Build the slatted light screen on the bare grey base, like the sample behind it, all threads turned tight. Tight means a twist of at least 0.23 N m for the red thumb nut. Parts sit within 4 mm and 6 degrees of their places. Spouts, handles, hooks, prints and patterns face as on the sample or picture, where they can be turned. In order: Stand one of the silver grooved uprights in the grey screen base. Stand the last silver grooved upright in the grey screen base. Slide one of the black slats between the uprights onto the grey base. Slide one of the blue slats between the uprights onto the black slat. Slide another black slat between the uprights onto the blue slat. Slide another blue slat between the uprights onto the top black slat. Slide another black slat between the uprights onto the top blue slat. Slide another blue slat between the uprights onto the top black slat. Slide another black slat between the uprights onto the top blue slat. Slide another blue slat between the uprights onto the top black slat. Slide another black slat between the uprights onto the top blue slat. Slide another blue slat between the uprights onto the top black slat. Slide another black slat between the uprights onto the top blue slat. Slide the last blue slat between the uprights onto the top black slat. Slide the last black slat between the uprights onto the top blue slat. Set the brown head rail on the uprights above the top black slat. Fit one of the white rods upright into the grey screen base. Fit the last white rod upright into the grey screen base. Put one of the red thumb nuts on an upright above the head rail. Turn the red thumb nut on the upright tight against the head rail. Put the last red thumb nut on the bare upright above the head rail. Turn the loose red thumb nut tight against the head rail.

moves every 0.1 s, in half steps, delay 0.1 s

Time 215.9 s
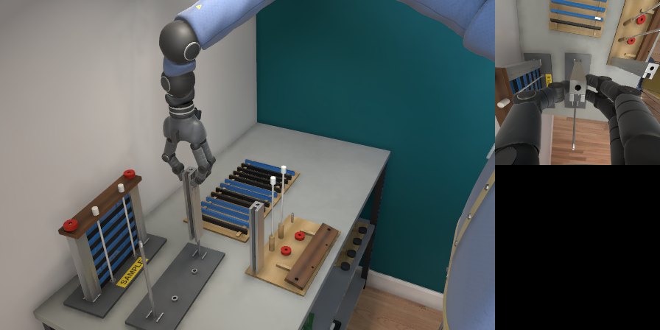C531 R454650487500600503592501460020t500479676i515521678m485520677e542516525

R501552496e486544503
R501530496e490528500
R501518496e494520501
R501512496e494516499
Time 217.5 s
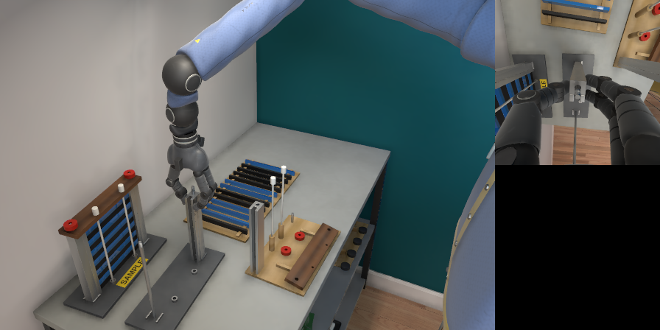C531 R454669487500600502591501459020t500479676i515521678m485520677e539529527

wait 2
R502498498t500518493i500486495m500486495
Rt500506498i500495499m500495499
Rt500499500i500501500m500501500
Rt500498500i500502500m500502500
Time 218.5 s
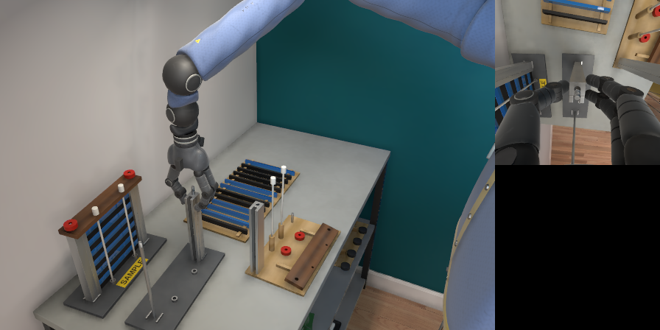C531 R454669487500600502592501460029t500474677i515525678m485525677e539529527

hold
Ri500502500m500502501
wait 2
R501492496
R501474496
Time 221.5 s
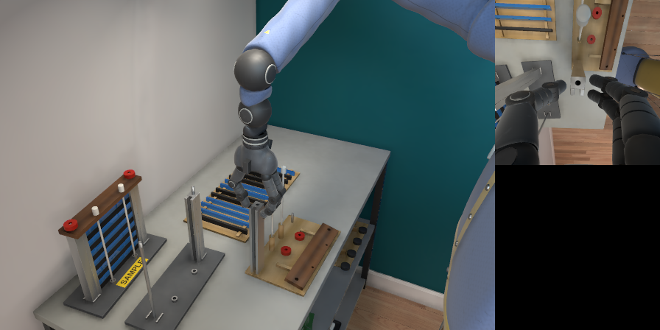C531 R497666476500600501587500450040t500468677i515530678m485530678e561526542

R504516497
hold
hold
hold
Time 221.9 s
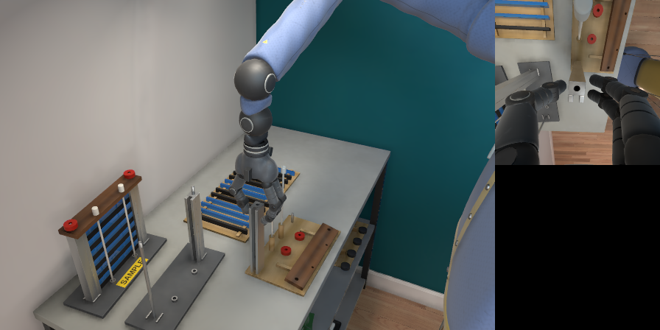C531 R497671475500600501587501451040t500468677i515530678m485530678e559529542

R499498496500502500500t500505500i500495500m500494500
hold
Rt500505500i500495500m500494500
Rt500505500i500495500m500494500
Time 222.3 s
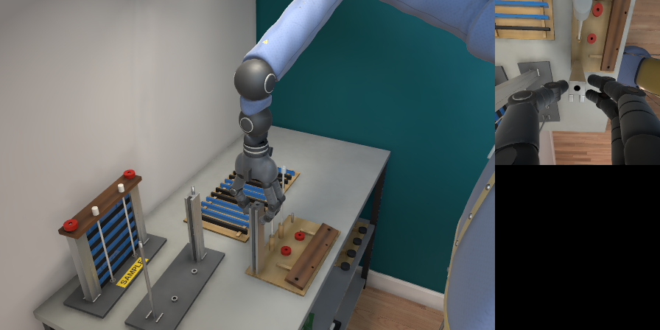C531 R497671475500600501586501450031t500473677i515526678m485526678e559529542

Rt500505500i500495500m500494500
Rt500505500i500495500m500494500
Rt500500499i500495500m500499500
Rt500505498i500497499m500496498
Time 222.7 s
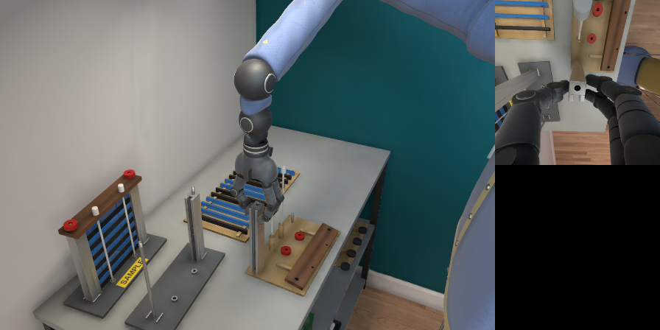C531 R497671475500600501586501450023t500476677i515522678m485521679e559529542

Rt500515495i500491497m500489496
Rt500524491i500485494m500482493
Rt500526489i500482493m500480492
Rm500479492
Ri500481493
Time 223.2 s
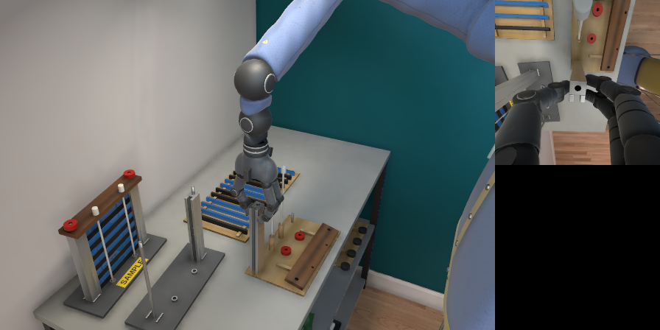C531 R497671475500600501586500450020t500478676i515521678m485520678e559529542

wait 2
R502476498
R502452498
R499422496502504502500
R499404494502510500500e524446497
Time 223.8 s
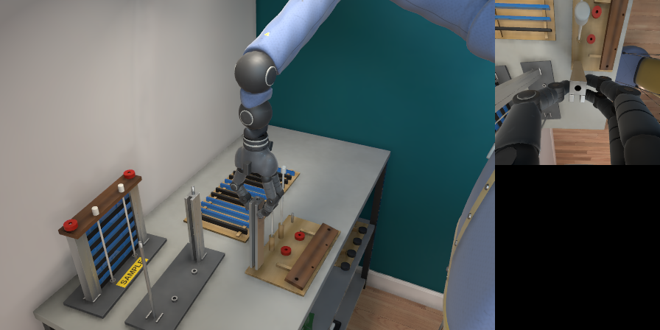C531 R497667475500600500586501450020t500478676i515521678m485520678e561526543

R492414489500530500500e517454495
R487436486500552498500e505470493
R485456487500562498500e497488494
R483462485500562498500e498494498
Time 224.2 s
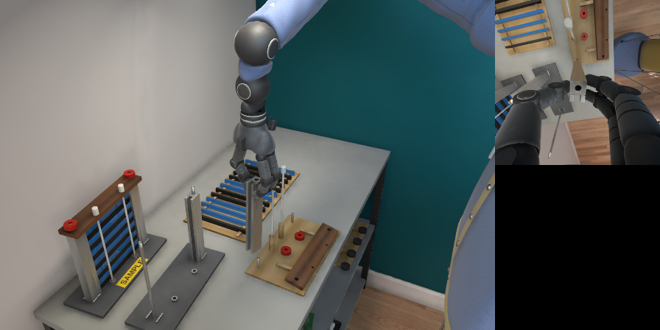C531 R495649474500600501569501428020t500478676i515521678m485520678e564517541

R483464485500562500500e495496495
R480460481500564500500e493492493
R475454478500564500500e490490490
R470450473498562500500e485488485
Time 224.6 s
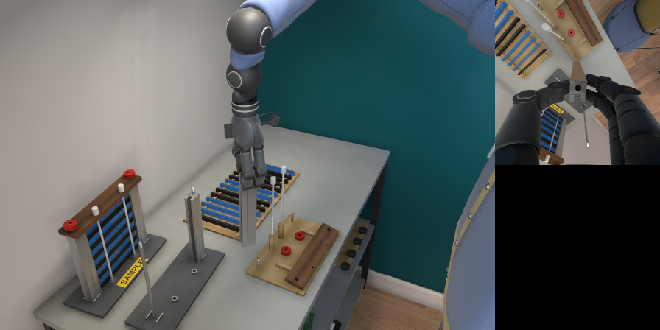C531 R491643471500600500534500406020t500478676i515521678m485520678e562514540

R461446469498564500500e480486481
R454440464500564500500e471486477
R449436459500564498500e465476466
R442430454500564500500e466444452
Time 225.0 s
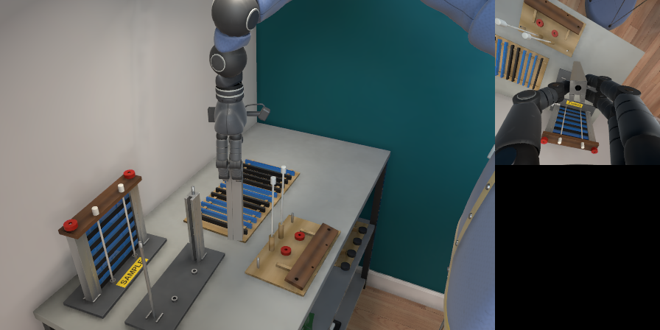C531 R482630464500600499482499402020t500478676i515521678m485520678e557511535

R438424451500564500500e465440446
R438422451500562502500e464460452
R438426451498562502500e465458448
R436426453498564500500e468446439
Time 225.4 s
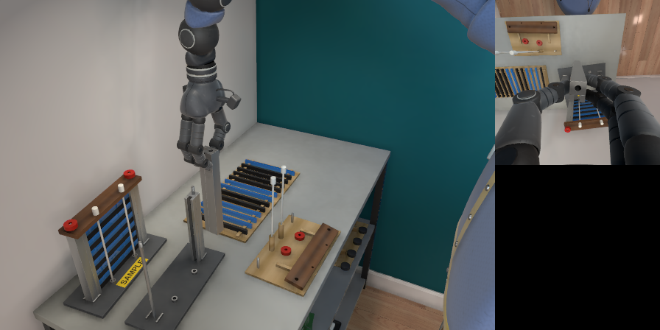C531 R468615455499600499439499421020t500478676i515521678m485520678e550500524

R438432455500562500500e464460442
R442438452500562502500e466464441
R447450455500562502500e470464441
R450458461500564502500e468480449
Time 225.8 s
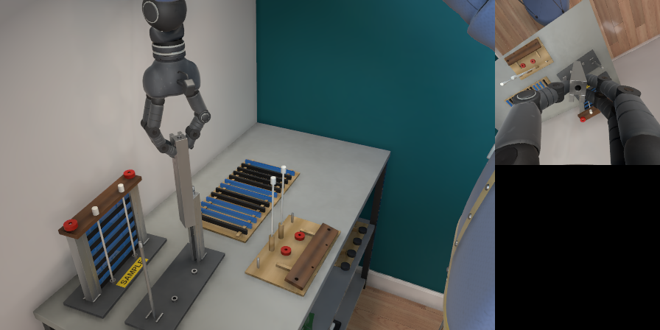C531 R455602445499600499410498456020t500478676i515521678m485520678e542490511

R452468462500564502500e464502460
R454478464500562502500e467496457
R459486465500562502500e470488451
R463488466500560502500e470498459
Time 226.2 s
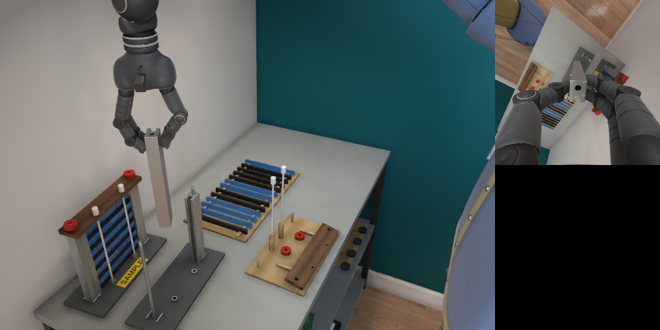C531 R445597438498600500400498502020t500478676i515521678m485520678e535486500

R470500469500552502500e466518474
R475514476500542502500i500480492e468528484
R485528487500526502500e475530495
R495532493500512500500e482528501
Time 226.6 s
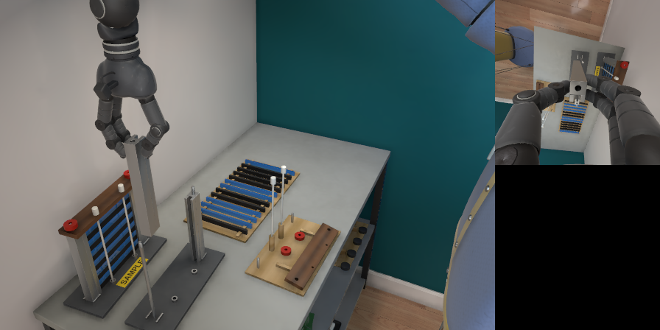C531 R438599433497600501407497537020t500478676i515521678m485520678e529487493

R501520496e488518502
Re494510501
hold
hold
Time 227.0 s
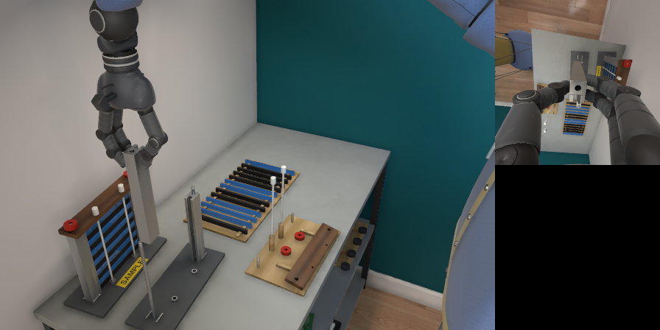C531 R438603433498600501408498540020t500478676i515521678m485520678e527491493

R492498500
R481500506
R477502507
R479502506
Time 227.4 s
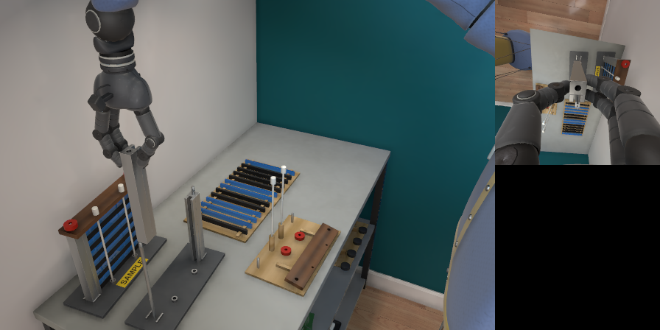C531 R435604434498600501408498540020t500478676i515521678m485520678e526492492

R485504505500500502500
R490504502
R498502498
hold
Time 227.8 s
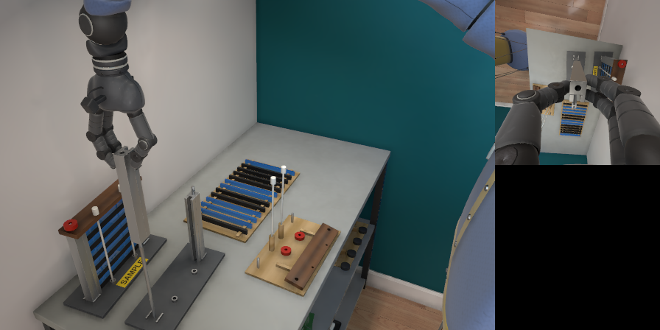C531 R432605435497600501408497540020t500478676i515521678m485520678e525493492

hold
hold
R501498496
R504502497e495502497
R504504497
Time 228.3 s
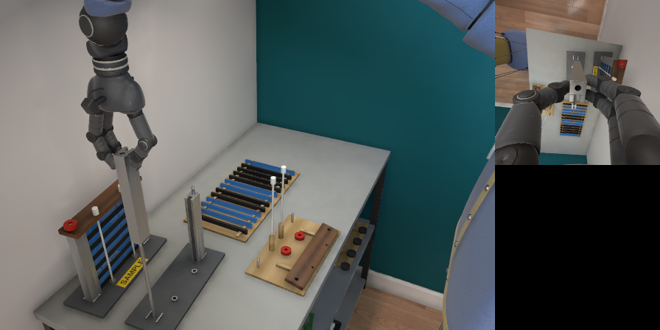C531 R432606435497600501408497539020t500478676i515521678m485520678e524494492

R501502496
R501504496
R501502496
R502500498
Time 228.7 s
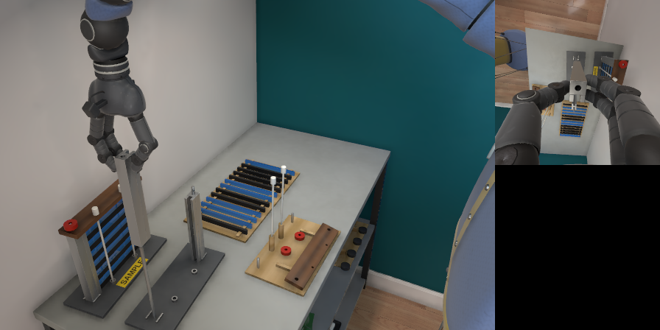C531 R432607435497600501408497539020t500478676i515521678m485520678e524494492

hold
hold
hold
R501502496
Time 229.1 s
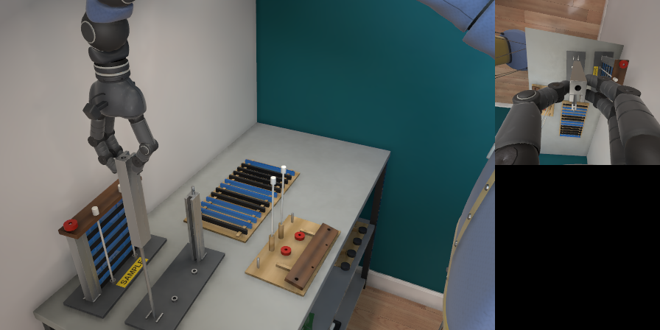C531 R432608435497600501408497539020t500478676i515521678m485520678e524494492

R501510496
R501514496
R501512496
hold
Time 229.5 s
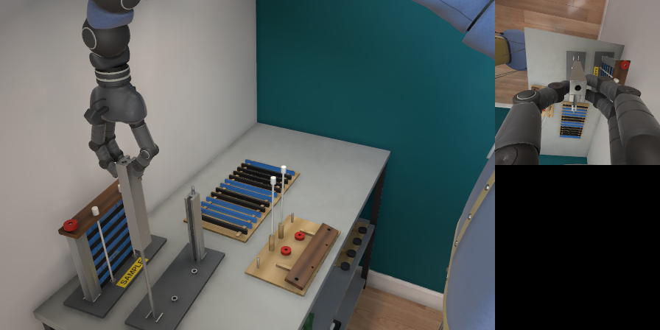C531 R432611435497600501408497539020t500478676i515521678m485520678e523496492

hold
R502496498
R502496498
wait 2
R502518498
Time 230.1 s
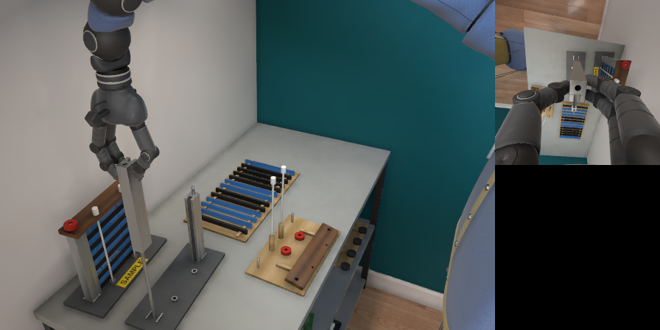C531 R432612435497600501408497539020t500478676i515521678m485520678e523497493

R500542498498498498500e487532505
R500568498e481546506
R498582500e477554507
R502594498e475562507
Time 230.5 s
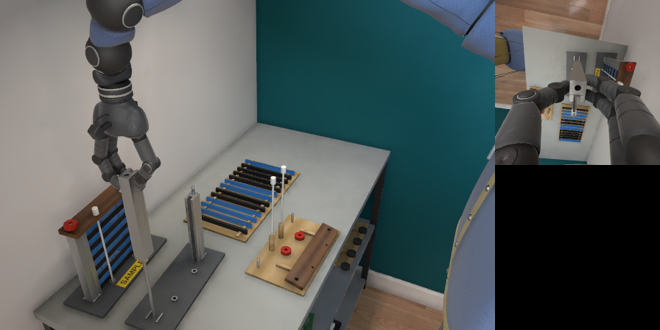C531 R432621436498600500408498539020t500478676i515521678m485520678e521502493

R501596496e474564505
R503598495e476564505
R501596496e476586513
R501596496e477604517
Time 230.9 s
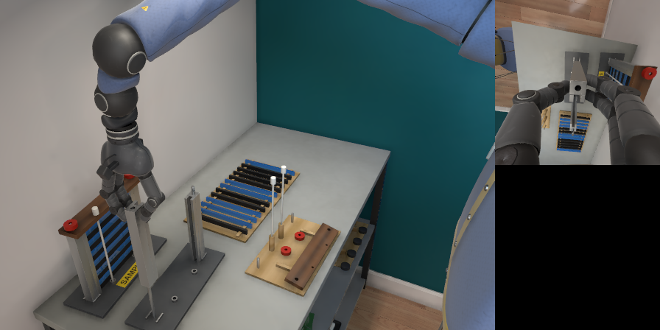C531 R432642436498600500408498539020t500478676i515521678m485520678e516514494

R501592496e482590512
R501574496e486562503
R501552496e489542498
R503532495e494530501
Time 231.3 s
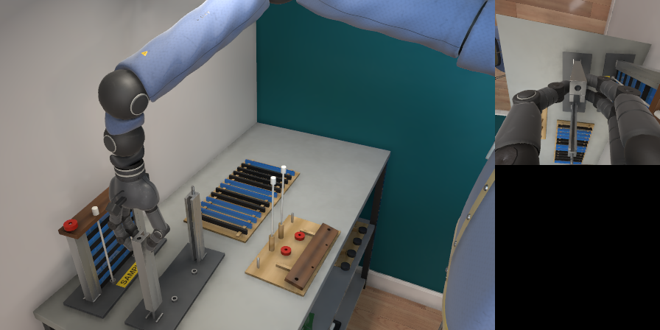C531 R432662436498600500408498539020t500478676i515520678m485520678e512531496

R503520495e496522501
R501514496e495514497
R501514496t500523490i500479491
hold
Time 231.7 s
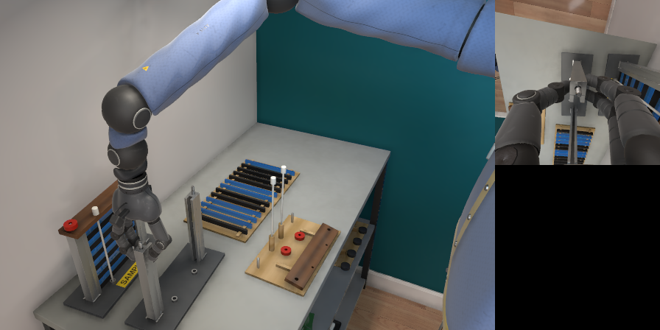C531 R432668436498600500408498539019t500479676i515520678m485520678e511535496

R501510496
hold
hold
R501510496500494500500
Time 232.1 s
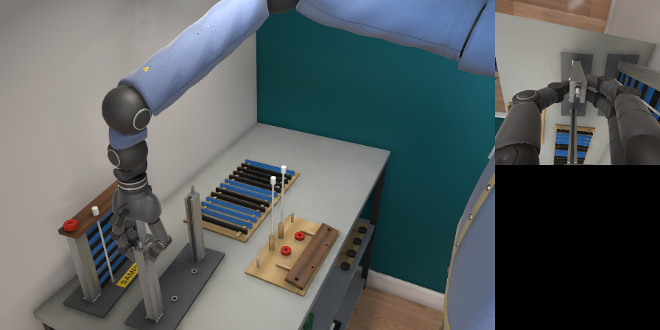C531 R432668436498600500408498539019t500478676i515520678m485520678e511536496

R501510496500492500500
R501510496500498500500
R503510495500506500500
R503510495500510500500
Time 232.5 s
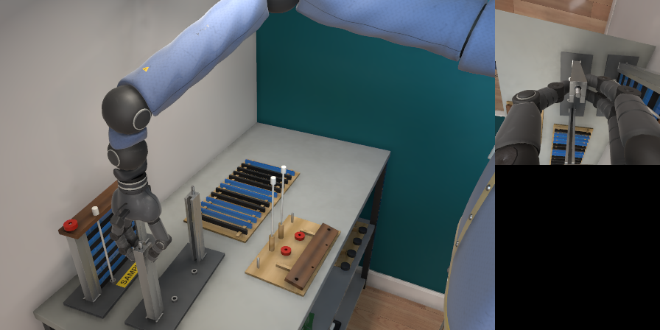C531 R432668436497600500407498537019t500478676i515520677m485520678e511535496

R503510495500510500500
R503510495500502498500
R501502496500494500500
hold
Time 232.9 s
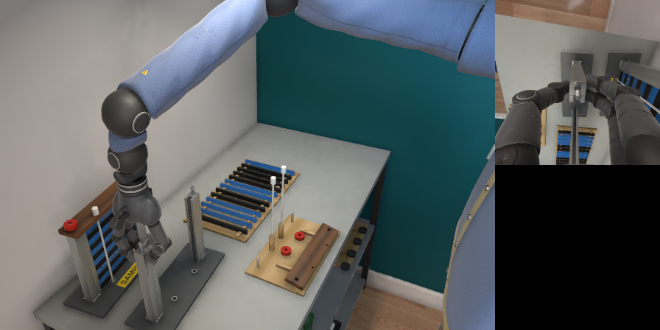C531 R432670436498600500408498540019t500478676i515520677m485520678e511537496

hold
hold
hold
R500498498t500518493i500485494m500485495
Rt500506498i500495498m500495498
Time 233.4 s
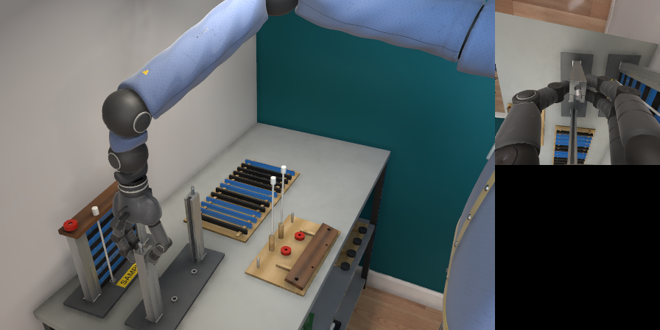C531 R432670436498600500408498539019t500478676i515520678m485520678e511537496

R502498498t500499500i500501500m500501500
Rt500498500i500502500m500502500
Rt500497500i500503500m500503500
Rt500496500i500503500m500504500
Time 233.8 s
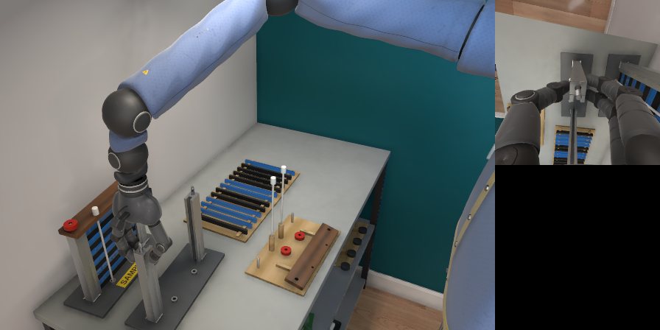C531 R432670436498600500408498539024t500476676i515523678m485522678e511537496

Rt500494500i500505500m500506500
Rt500496500
hold
hold
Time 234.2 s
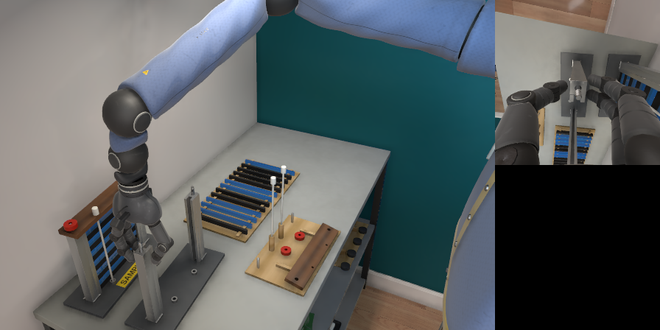C531 R432670436498600500408498539034t500471677i515527678m485528678e511537497

Ri500501500
hold
R502494498
R502482498
R501468496
R501450496e503470495
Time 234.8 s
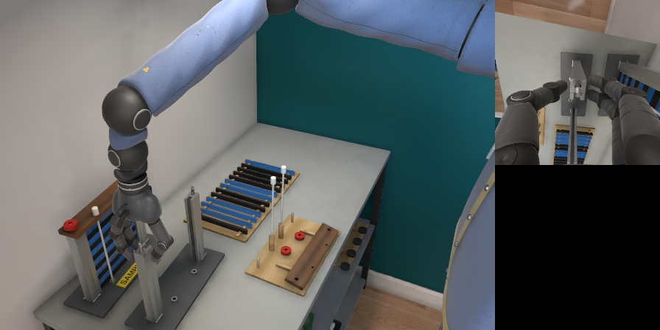C531 R432668436497600500408498539036t500470676i515529678m485529678e511536497

R501438496e508462498
R499440496e508466500
R502456498
R500474498
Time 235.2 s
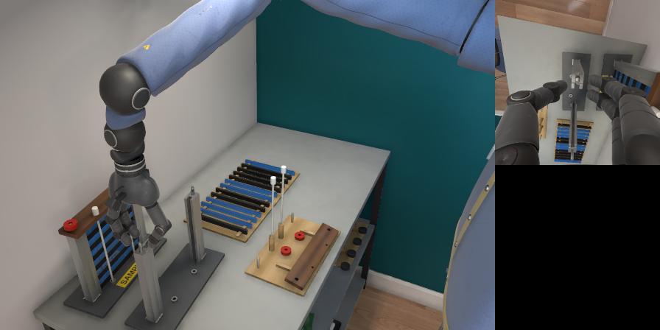C531 R432656435497600500408497539036t500470676i515529678m485529678e513528497

hold
hold
hold
R503476507500496500500t500504500i500496500m500495500
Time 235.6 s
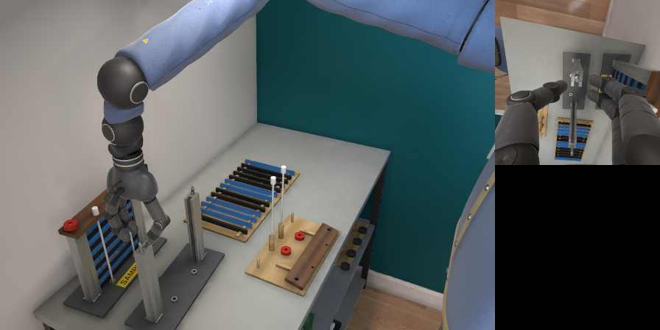C531 R432655436497600500408498539036t500470676i515529678m485529678e513527497

R507458523500488498500t500505500i500495500m500494500
R509470559500468498500t500505500m500494500e523476524
R512500591500452498500t500505500i500495500m500494500e529482533
R511520612500442498500t500505500i500495500e532490539
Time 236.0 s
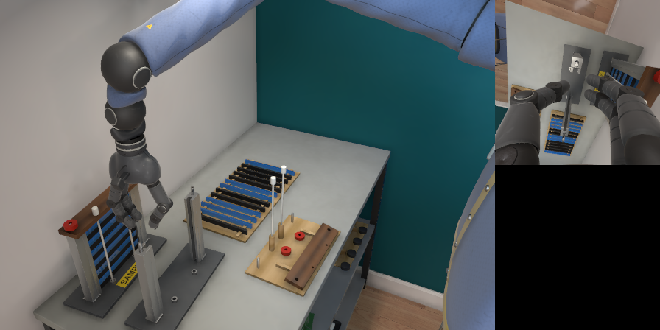C531 R433649442498600500404498528027t500475676i515524678m485523678e517522500

R512528616502438498500t500501500i500499500m500499499e527498535
R512534616502436498500t500506498i500495499m500494498e522502530
R512538614502436498500t500501500i500498500m500499500e520508529
R513542611502438498500t500506498i500496499m500495499e522536541
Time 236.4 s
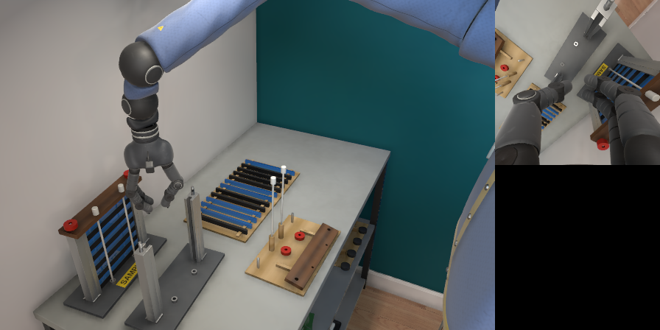C531 R435657470501600499403501477016t500481676i515520678m485518677e524520509

R517544607502440500500t500511496i500492497m500492497e527562554
R524554605502444500500t500498501i500501501m500502501e531570557
R534562601502450500500e533566553
R542568590502458500500i500504502e534564548
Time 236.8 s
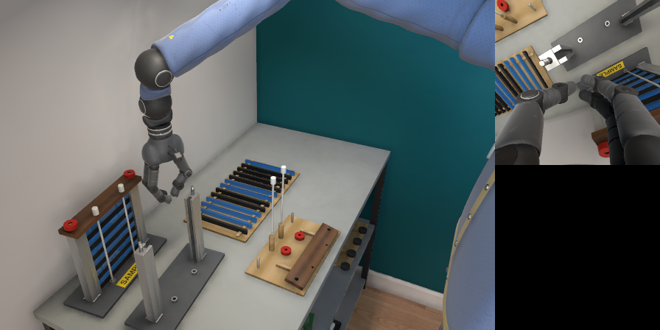C531 R439668494502600500421502439009t500484675i515516677m485515677e530529520

R548570578502466502500e538568550
R553578571502472502500
R558580570502476500500
R558582568502478500500e540564539
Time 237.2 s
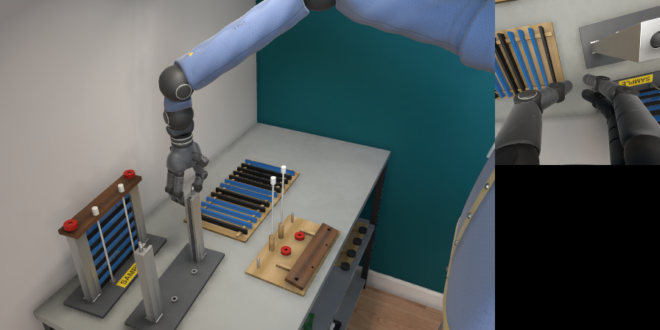C531 R450685512502600501438502421017t500480676i515518678m485519678e539542531

R558582566502478502500e547570542
R549578556502482502500
R537570542502486500500
R521560522502492500500
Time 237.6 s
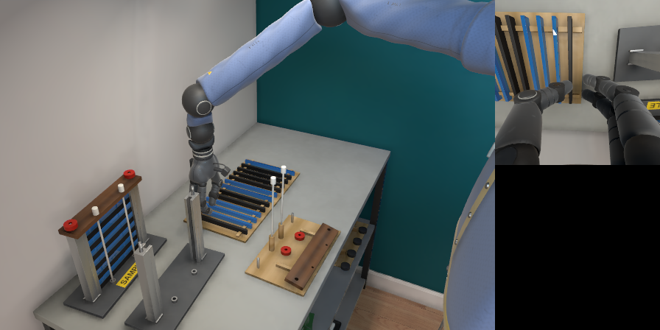C531 R461702526502600503450503413017t500480676i515518678m485519678e548553539

R509546506500496502500e507560507
R502524500e509548506
Re502524502
hold
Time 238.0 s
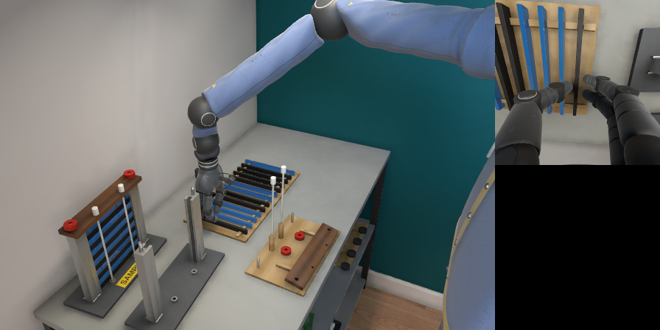C531 R462711528501600503453503412017t500480676i515518678m485519678e550563540

hold
R501512496i500499500m500499500
R500526498t500505498i500496498m500495498
R500532498t500502500i500498500m500498500
